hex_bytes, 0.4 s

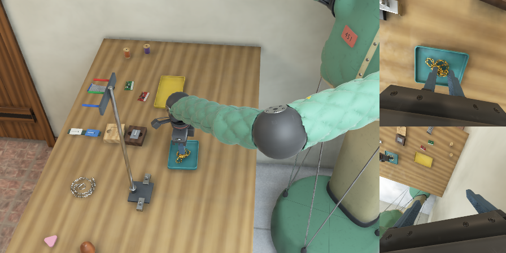R -49 554 1554, 0 100 0, -45 0 89, 110. L -65 1162 991, 0 100 1, 14 -1 99, 26. Camera 2062, -2 73 68, 100 3 0

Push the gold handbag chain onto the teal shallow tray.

80080080080080080000080D8D78A4800800800C6F
